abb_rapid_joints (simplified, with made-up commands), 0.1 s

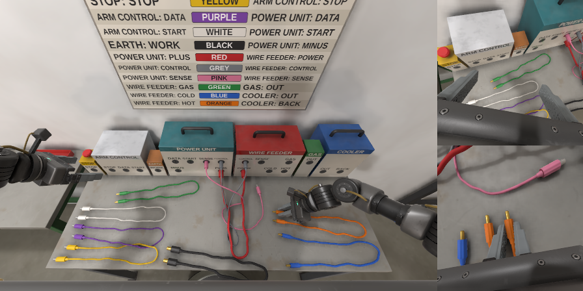R joints 29 47 -65 85 -46 -7 21, 407 -266 17, 7 49 -87, 99 -13 0, 14. L joints 3 76 -4 127 -62 -15 91, 440 415 315, 50 -28 -82, -48 -88 0, 110. Torso joints 930. Base. Head 0 51. Camera 126 0 820, 62 0 -78, 0 -100 0
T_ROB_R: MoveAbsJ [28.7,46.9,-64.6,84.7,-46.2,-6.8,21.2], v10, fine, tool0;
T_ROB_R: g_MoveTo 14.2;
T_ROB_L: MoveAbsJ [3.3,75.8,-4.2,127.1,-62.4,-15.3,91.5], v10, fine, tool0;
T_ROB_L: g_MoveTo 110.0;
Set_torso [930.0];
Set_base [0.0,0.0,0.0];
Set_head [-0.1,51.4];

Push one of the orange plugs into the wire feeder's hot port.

T_ROB_R: MoveAbsJ [28.9,47.3,-64.5,85.5,-46.6,-6.9,21.7], v40, fine, tool0;
T_ROB_R: g_MoveTo 0.1;
Set_head [-0.1,51.3];
